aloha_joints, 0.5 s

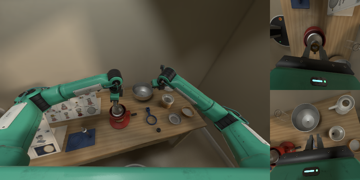R joints 50 32 -51 106 -140 90 43, 657 -156 258, 48 8 -88, 16 -99 0, 13. L joints 69 33 -77 109 -108 105 167, 524 134 245, 0 14 -99, 100 7 1, 30. Torso joints 751. Base. Camera 137 0 763, 70 0 -72, 1 -100 0
[1.213, 0.577, -1.341, 1.907, -1.886, 1.826, 2.912, 0.27, 0.874, 0.566, -0.882, 1.847, -2.448, 1.575, 0.744, 0.12, 0.751, 0.000, 0.000, 0.000]

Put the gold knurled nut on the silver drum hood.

[1.190, 0.572, -1.357, 1.889, -1.916, 1.801, 2.903, 0.17, 0.874, 0.566, -0.882, 1.848, -2.448, 1.575, 0.744, 0.12, 0.751, 0.000, 0.000, 0.000]
